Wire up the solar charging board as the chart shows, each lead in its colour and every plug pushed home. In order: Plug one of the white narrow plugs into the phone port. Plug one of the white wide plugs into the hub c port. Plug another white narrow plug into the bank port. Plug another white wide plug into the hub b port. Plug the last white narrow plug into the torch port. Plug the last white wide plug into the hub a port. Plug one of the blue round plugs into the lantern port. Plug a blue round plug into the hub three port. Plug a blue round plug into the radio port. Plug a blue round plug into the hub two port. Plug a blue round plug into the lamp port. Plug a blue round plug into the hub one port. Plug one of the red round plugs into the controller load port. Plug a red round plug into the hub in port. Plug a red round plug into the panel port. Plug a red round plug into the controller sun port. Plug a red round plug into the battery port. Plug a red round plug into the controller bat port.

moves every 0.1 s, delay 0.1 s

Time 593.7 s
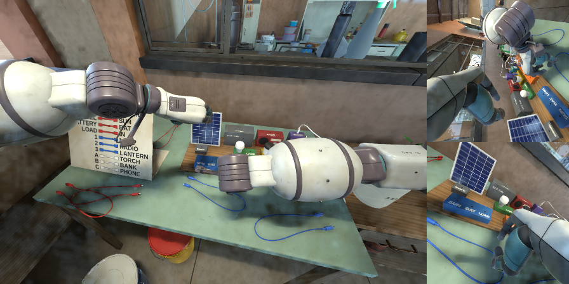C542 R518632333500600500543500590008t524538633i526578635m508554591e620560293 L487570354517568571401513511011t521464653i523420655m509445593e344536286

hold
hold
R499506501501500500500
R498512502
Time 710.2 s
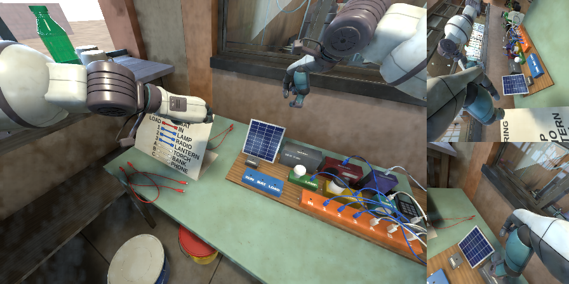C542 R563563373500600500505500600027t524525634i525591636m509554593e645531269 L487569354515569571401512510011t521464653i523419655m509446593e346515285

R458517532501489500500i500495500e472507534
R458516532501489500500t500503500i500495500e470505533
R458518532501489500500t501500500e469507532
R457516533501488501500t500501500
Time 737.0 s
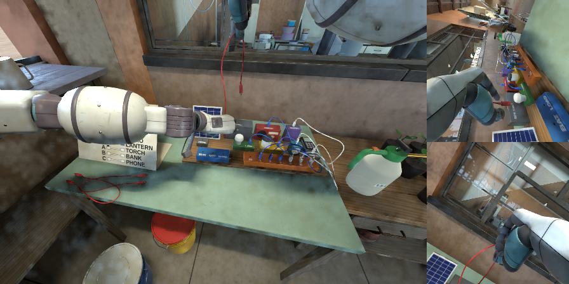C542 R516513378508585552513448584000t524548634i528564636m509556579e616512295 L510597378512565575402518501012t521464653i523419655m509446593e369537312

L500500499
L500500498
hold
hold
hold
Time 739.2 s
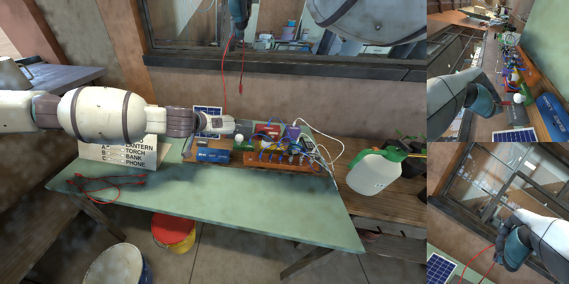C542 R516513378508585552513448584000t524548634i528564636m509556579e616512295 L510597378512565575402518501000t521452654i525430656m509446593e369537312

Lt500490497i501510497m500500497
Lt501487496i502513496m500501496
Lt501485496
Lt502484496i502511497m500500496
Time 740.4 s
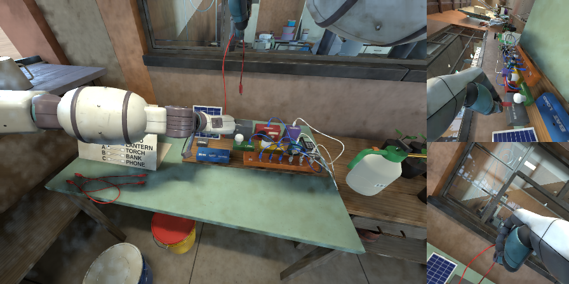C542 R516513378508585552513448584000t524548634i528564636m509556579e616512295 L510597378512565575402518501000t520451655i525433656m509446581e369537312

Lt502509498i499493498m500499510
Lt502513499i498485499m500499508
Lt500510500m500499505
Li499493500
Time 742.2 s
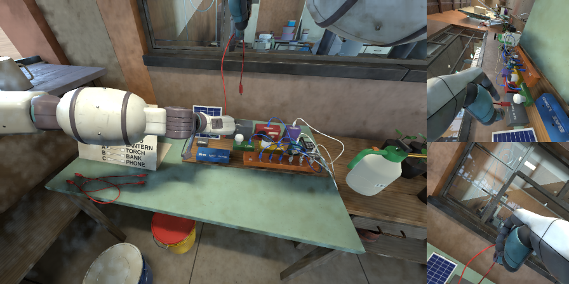C542 R516513378508585552513448584000t524548634i528564636m509556579e616512295 L510597377512565575402518501012t521465653i523420655m509446593e369538312

hold
hold
Lt500496500i500502500
Lt500495500i500503500
Lt500495500i500504500
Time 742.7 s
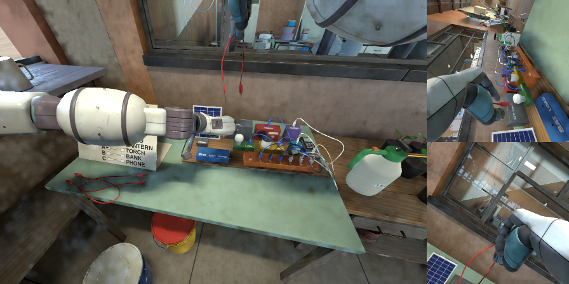C542 R516513378508585552513448584000t524548634i528564636m509556579e616512295 L510597377512565575402518501009t521463653i523421655m509446593e369538312

Lt500496500i500504500
Lt500496500i500504500
Lt500496500i500504500
Lt500496500i501504500
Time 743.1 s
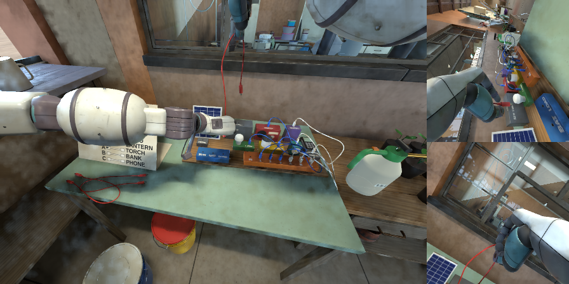C542 R516513378508585552513448584000t524548634i528564636m509556579e616512295 L510597377512565575402518501002t521458653i524425655m509446593e369538312

Lt500499500i500501500
Lt500496499i500504499m500500498
Lt500499500i500502500m499500500
Lt500498499i500502499m500500499
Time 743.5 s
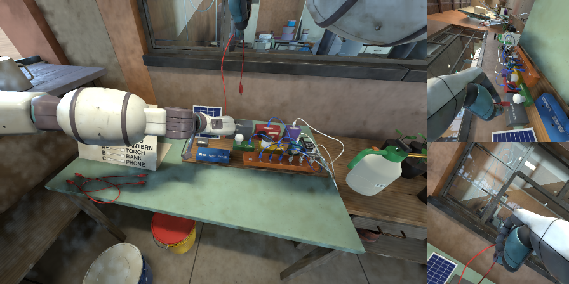C542 R516513378508585552513448584000t524548634i528564636m509556579e616512295 L510597377512565575402518501000t522454653i524429654m509445592e369538312

Lt501495499i501504499m500500497
Lt500496499i500503499m500501496
Lt500498500i500502500m500500496
Lt500498499m500500496
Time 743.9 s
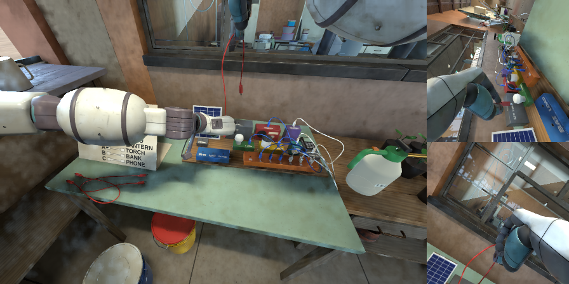C542 R516513378508585552513448584000t524548634i528564636m509556579e616512295 L510597377512565575402518501000t522453653i524430654m509446589e369538312

Lt500497499i500503499m500500496
Lm500500496
hold
Lt500496499i500503499
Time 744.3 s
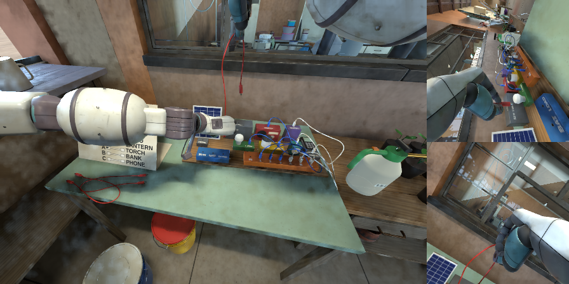C542 R516513378508585552513448584000t524548634i528564636m509556579e616512295 L510597377512565575402518501000t522453653i524430654m509446584e369538312

Lm500499499
Li500504499m500499498
Li501504499
hold
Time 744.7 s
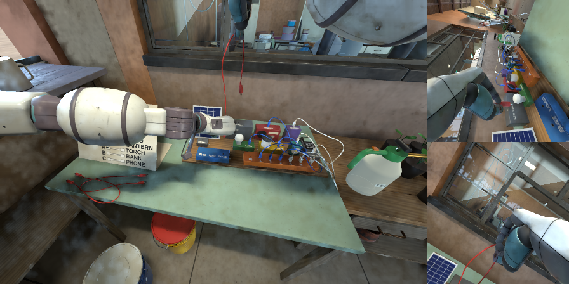C542 R516513378508585552513448584000t524548634i528564636m509556579e616512295 L510597377512565575402518501000t521453653i524430654m509445582e369538312

Lt501496499m500500499
Lm500500499
Lt500495499i500505499
Lm500500499
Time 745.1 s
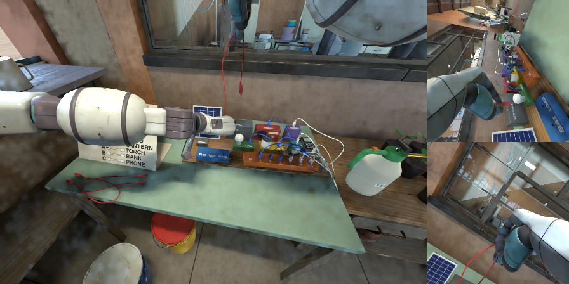C542 R516513378508585552513448584000t524548634i528564636m509556579e616512295 L510597377512565575402518501000t522453653i525430655m509445581e369538312

Lm500500499
Lt501494498i501506498m500500499
Lm500500499
hold
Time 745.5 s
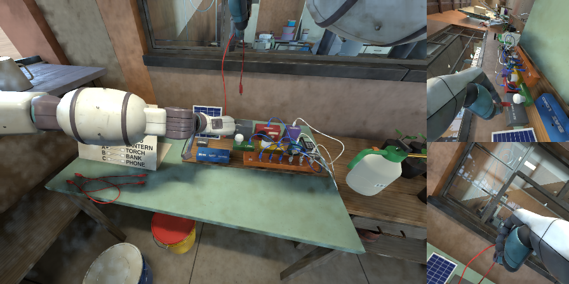C542 R516513378508585552513448584000t524548634i528564636m509556579e616512295 L510597377512565575402518501000t522453653i524431655m509444580e369538312

hold
R500515501 L500510501499500500500
R500530502 L500521502e502511502
R501544504 L501530503498500500500e503515503
R501544504 L501532504e505519503
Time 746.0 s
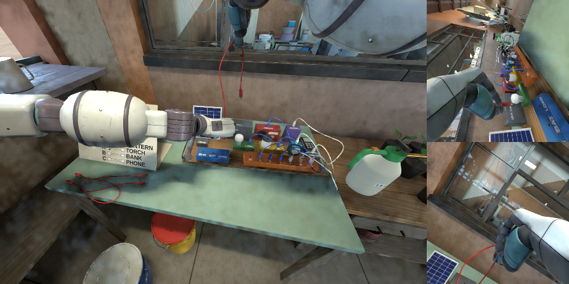C542 R516518378508585552513448584000t524548634i528564636m509556579e617515295 L510601377512566574402518500000t522453653i524431655m509444580e369540313

R500539502 L501531503499500500500
R499531500e504515500 L500528501499500500500
R499523500e502509500 L500522500499500500500
R500519500 L499518500499500500500
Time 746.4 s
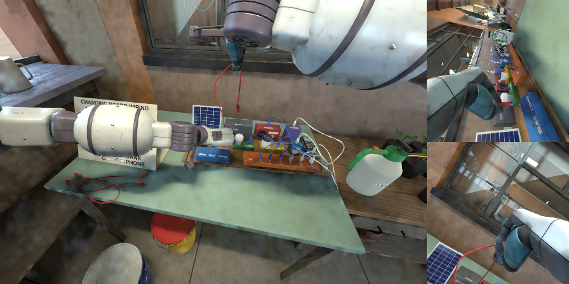C542 R516535379508585552513447584000t524548634i528564636m509556579e619524295 L510614378512567573402518500000t522453653i524431655m509444580e371549313

R500515500 L499515500
R500511500 L500510501
L501507500
hold
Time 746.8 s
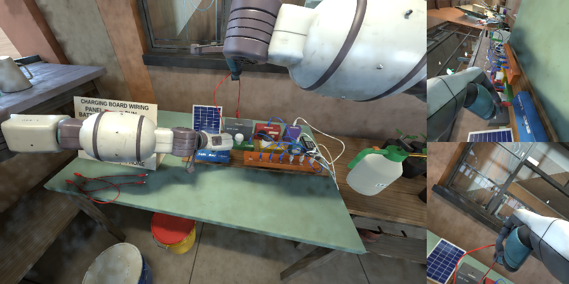C542 R516540379508585552513447584000t524548634i528564636m509556579e619526295 L510619378512568572402518500000t522453653i524431655m509444580e371551313

hold
hold
hold
L499501499499500501500
L499503498499500502500
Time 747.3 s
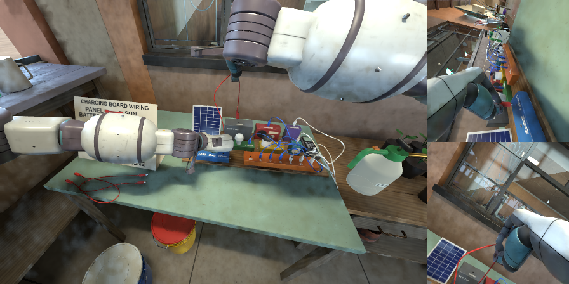C542 R516540379508585552513448584000t524548634i528564636m509556579e619526295 L510619378512568572402518500000t522453653i524431655m509444580e371552313

L500504498499500503500
L500504499
L500502500
L500502500500500501500
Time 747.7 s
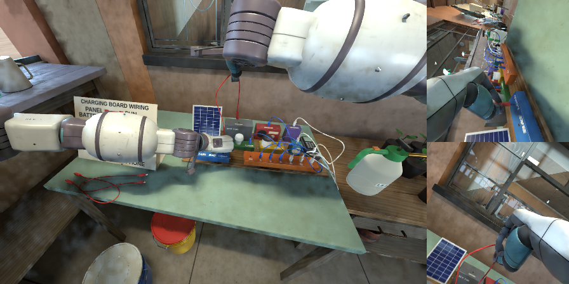C542 R516540379508585552513448584000t524548634i528564636m509556579e619526295 L510621377510569572401515500000t522453653i524431655m509444580e372550314

L501502501
L502503503
L502503503
L501503503
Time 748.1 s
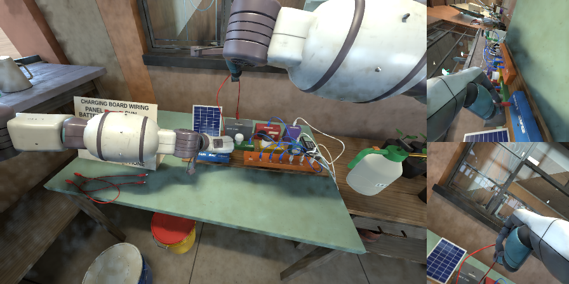C542 R516540379508585552513448584000t524548634i528564636m509556579e619526295 L510622378510569572401514500000t522453653i524431655m509444580e373550315

L500503501500500499500
R500500500 L499504500
L498504498500500498500
L497504498500500498500t501493498i501507498m500500499
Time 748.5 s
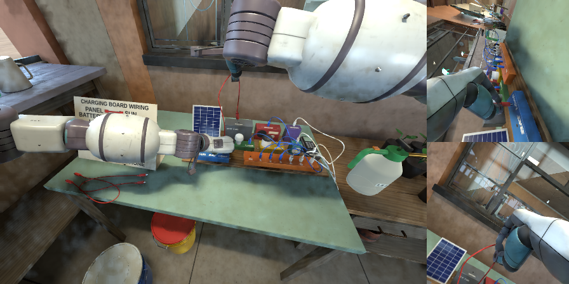C542 R516540379508585552513448584000t524548634i528564636m509556579e619526295 L510623378510569572401515500000t521452653i524430655m509444580e373552315

L498504499500500498500t501492498i501508497
hold
L500503500
hold
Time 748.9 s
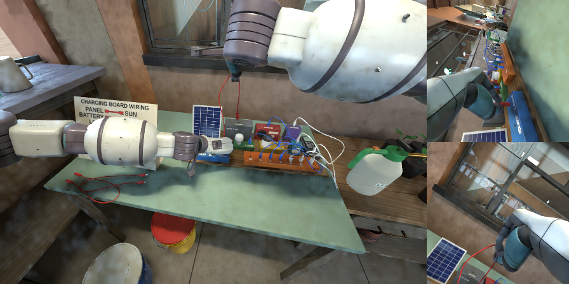C542 R516540379508585552513448584000t524548634i528564636m509556579e619526296 L510623378512569572402517500000t520451652i524430655m509444579e372554313

Lt502491497i502510497
L499504500t502489497i502512496
L499506500500500499500
L499508500i502513496
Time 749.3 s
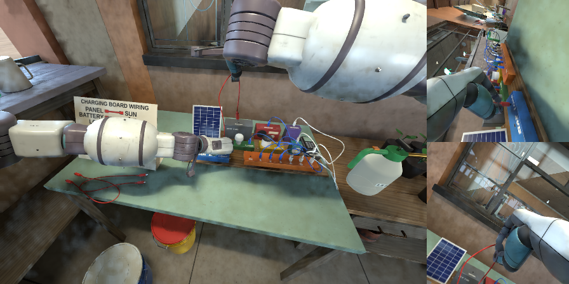C542 R516540379508585552513448584000t524548634i528564636m509556579e619526296 L510624378512569572402517500000t520451652i524430655m509444579e371555313

L499509501500500499500
L499510501500500499500
L499511501
L498511501500500499500
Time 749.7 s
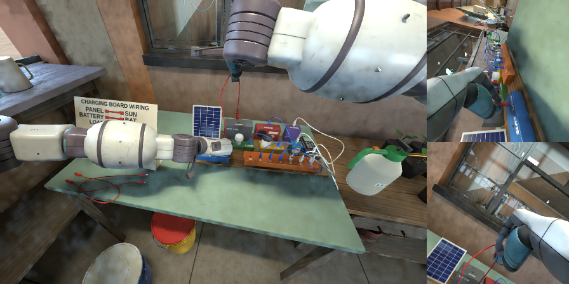C542 R516540379508585552513447584000t524548634i528564636m509556579e619526296 L510625378514568572402519500000t519450652i524429655m509445579e371557312

L498510502499500499500
L498507501499500498500
L498507501
L499506501500500501500e502498501
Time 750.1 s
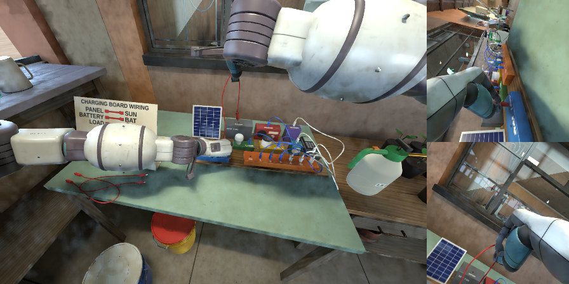C542 R516540379508585552513448584000t524548634i528564636m509556579e619526296 L510626378516567572403522500000t519449652i524429655m509445579e370560311

L500505501500500503500
L500505501499500503500
hold
hold
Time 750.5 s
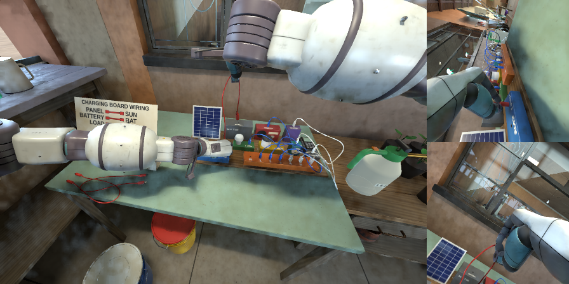C542 R516541379508585552513448584000t524548634i528564636m509556579e619526296 L510626378514568572402520501000t519449652i524429655m509445579e371559312

hold
L500503500
L500502500
L500502500500500501500
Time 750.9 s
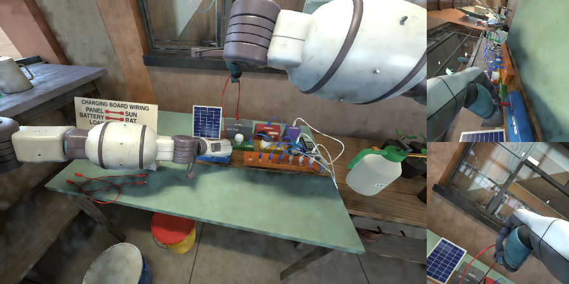C542 R516541379508585552513448584000t524548634i528564636m509556579e619526296 L510626378514568572402520500000t519450652i524429655m509445579e371558312

hold
hold
L500500500500500500500
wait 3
Lt503489496i502514495
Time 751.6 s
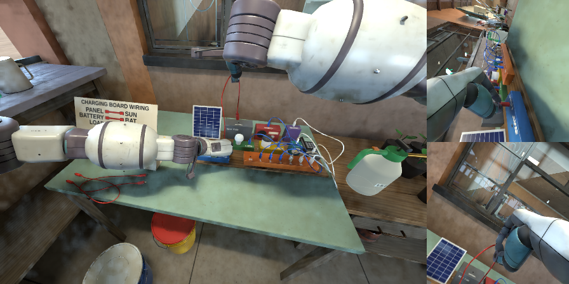C542 R516541379508585552513448584000t524548634i528564636m509556579e619526295 L510626378514568572402520500000t520450653i524430655m509445579e371558312

Lt503493498i502510497m500500502
Lt502504500i500500499m500500505
Lt502512501i499492500m500500508
Lt502514501i499490500m500501511
Lt501512500i499490500
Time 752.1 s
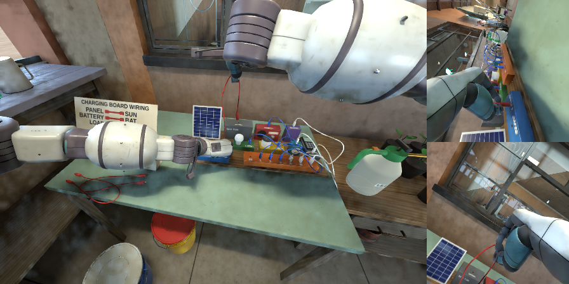C542 R516541379508585552513448584000t524548634i528564636m509556579e619526295 L510626378514568572402519500005t521460653i524424655m509445587e371558312

Lt500505500i499495500m500501505
Li500499500m500500502
Li500501500
Lt500499500
hold
L499494493
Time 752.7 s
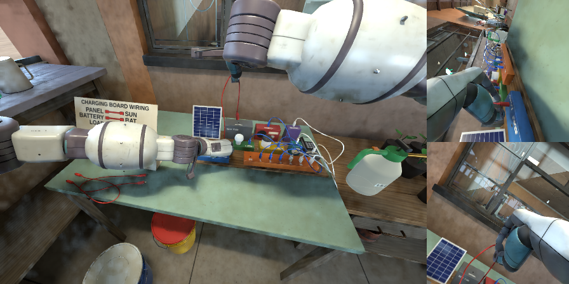C542 R516541379508585552513448584000t524548634i528564636m509556579e619526295 L510626378514568572402519500012t522465653i523420655m509446592e371558312

R500501500 L497487484
R505505499496500501500 L499476479
R511511498491500502500 L504468478500500501500
R518518498487500502500 L513462481e506472508
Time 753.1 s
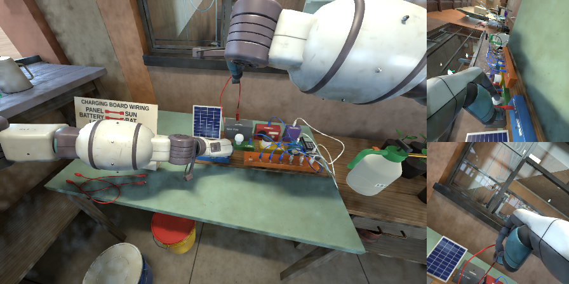C542 R518543379507587549513451586000t524548634i528564636m509556579e620527295 L509619372514568572402520500011t522464653i523420655m509446592e369555311

R522523498484500502500 L520460486499500502500e515468514
R524525499482500503500 L526460491499500503500e521468518
R524525499481500503500 L529463494499500503500e528469520
R521524498483500502500 L533470495500500503500
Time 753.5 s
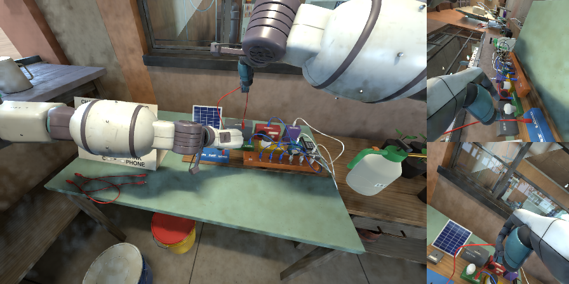C542 R527554377503597525515475596000t524548634i528564636m509556579e625530291 L519601366511569572401516500011t522464653i523420655m509446592e375541317

R518520498485500502500 L535476497
R516518499487500502500 L534484498500500502500
R513515500489500502500 L532488500500500502500e532488517
R510512499492500501500 L527493500e529489514
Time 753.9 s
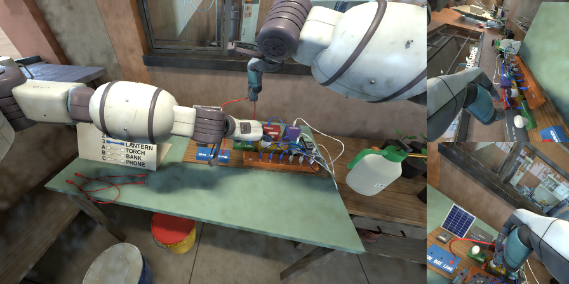C542 R533561375501600508515492599000t524548634i528564636m509556579e628533289 L531594365510569572401513500011t522464653i523420655m509446592e386536323

R508508499494500501500 L522494500500500501500e524492511
R505506499496500500500e501499499 L513497499
hold
hold
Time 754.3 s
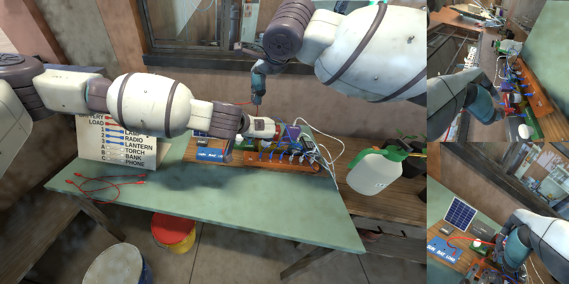C542 R536564375500600500515500599000t524548634i528564636m509556579e628534288 L539592364508569572401512500011t522464653i523420655m509446592e395532327

hold
hold
hold
hold
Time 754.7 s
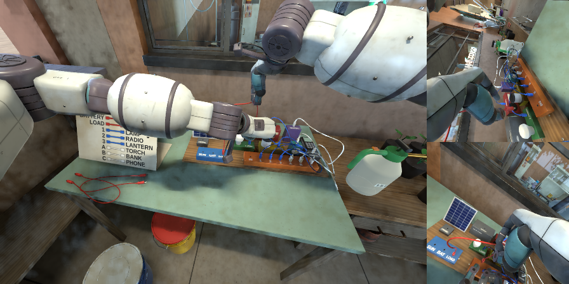C542 R536564375500600500515500599000t524548634i528564636m509556579e629533288 L539592365509569572401512500011t522464653i523420655m509446592e396532328

hold
hold
hold
L499503505500500498500
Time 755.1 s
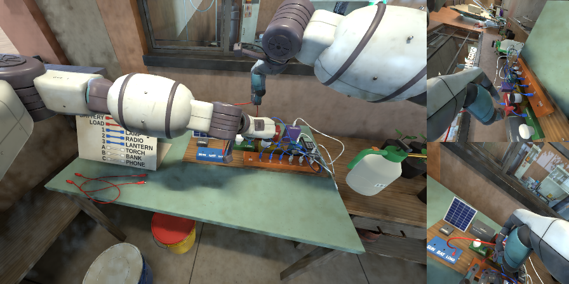C542 R536564375500600500515500599000t524548634i528564636m509556579e629533288 L539592365509569572401512500011t522464653i523420655m509446592e396532328

L499507511500500496500
L499511514500500494500
L500511514501500494500
L500511513501500494500
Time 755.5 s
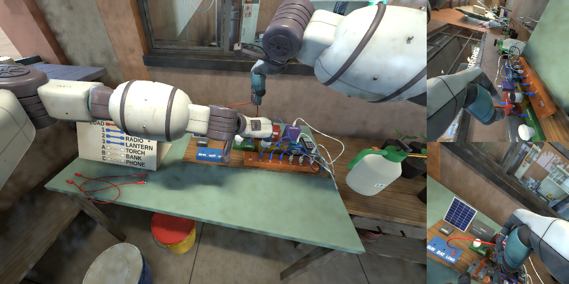C542 R536564375500600500515500599000t524548634i528564636m509556579e629533288 L539595369512569572402518500011t522464653i523420655m509446592e394537327

L501509511501500495500
L501508508501500496500
L501505506501500497500
L500503503500500498500
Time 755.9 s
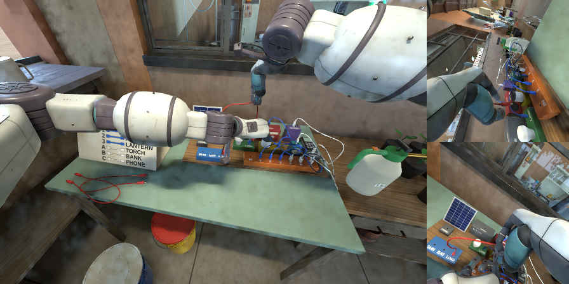C542 R536564375500600500515500599000t524548634i528564636m509556579e629533288 L539599373517567572403524500011t522464653i523420655m509446592e392545326

L500501501
hold
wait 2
L501501501t500497500i500503500
L502501501t500495500i500505500
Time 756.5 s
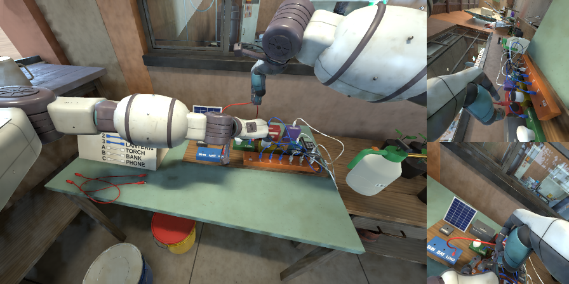C542 R536564375500600500515500599000t524548634i528564636m509556579e629533288 L539599373517567572403525500011t522464653i523420655m509446592e392547326

hold
L501500500t500496500i501505500
Lt500496500i501505500
Lt500496500i501505500
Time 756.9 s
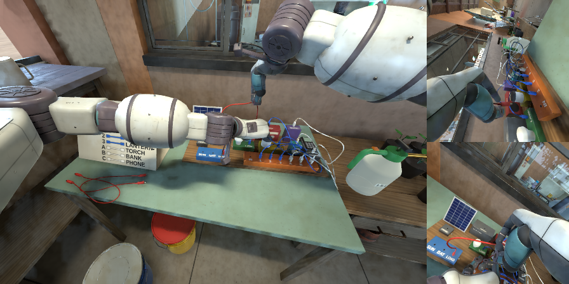C542 R536564375500600500515500599000t524548634i528564636m509556579e629533288 L540599374517567572403525500003t522459653i524426655m509446592e392547326

Lt500499500i500501500
Lt500496499i500504499m500500499
Lt500499500i500501500m500500501
hold
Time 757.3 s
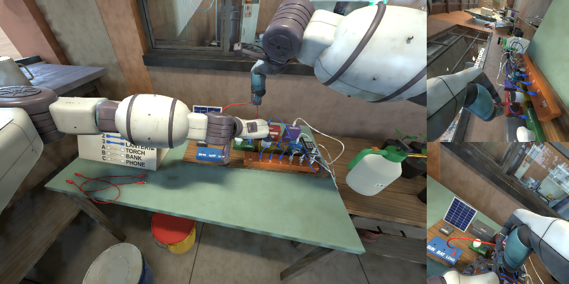C542 R536564375500600500515500599000t524548634i528564636m509556579e629533288 L540599374517567572403525500000t522455653i524430655m509446592e392547326

Lt500496499i501504499m500500498
Lt500495499m500501496
Lt500497499
Lt500497499i500503499m500500496
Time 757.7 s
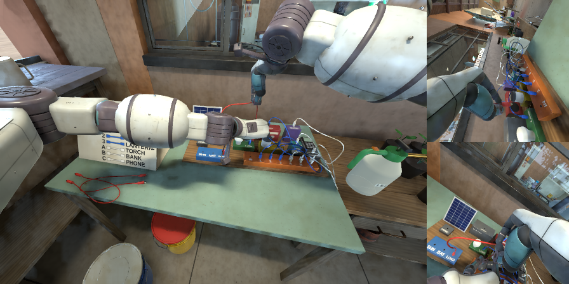C542 R536564375500600500515500599000t524548634i528564636m509556579e629533288 L540599374517567572403525500000t522454653i525431655m509446590e392547326

Lm500500496
hold
Lm500499497
hold
Lt500496499i500504499m500499498
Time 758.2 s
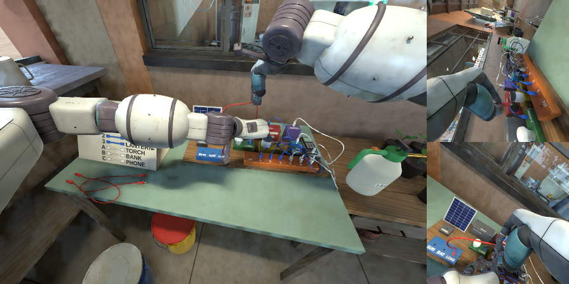C542 R536564375500600500515500599000t524548634i528564636m509556579e629533288 L540599374517567572403525500000t522454653i524431655m509446585e392547326

Lm500500498
hold
R500502500 L500501500i501504499
R502514500 L502509500500500501500m500500499
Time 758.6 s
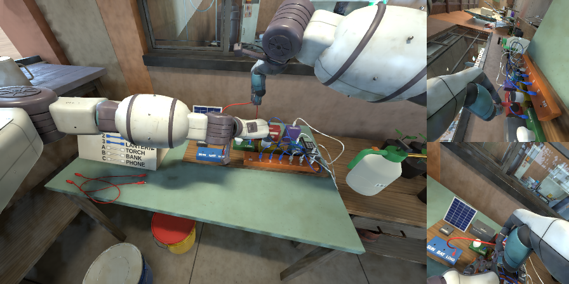C542 R536564375500600500515500599000t524548634i528564636m509556579e629533288 L540599374517567572403525500000t521454653i525431655m509445583e392548326

R503528499 L504518500500500502500e507507503
R505539499 L506526500500500502500e511510504
R505541500 L506528500500500503500e510513503
R504535500 L504527499500500503500e509514502
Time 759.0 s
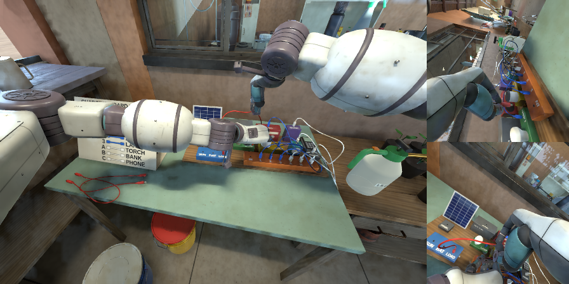C542 R537576374500600500515500599000t524548634i528564636m509556579e630538287 L541607373516567572403523500000t522454653i525431655m509445582e395550327

R502528499 L502525499e507513501
R500521499 L500521500499500502500e505510501
R500517499 L501517499499500502500e504508501
R500513500 L501513500
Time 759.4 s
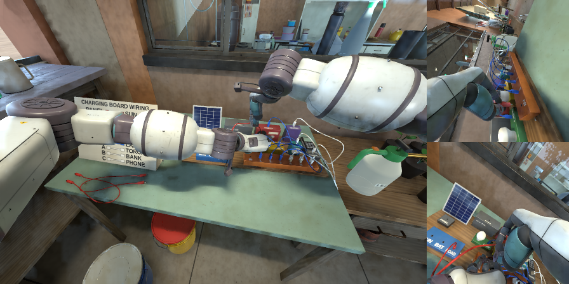C542 R538587374500600500515500599000t524548634i528564636m509556579e632544285 L542617373513568572402519500000t522454653i525431655m509445582e398555328

R501510500 L501509500500500501500
L500504500
hold
hold
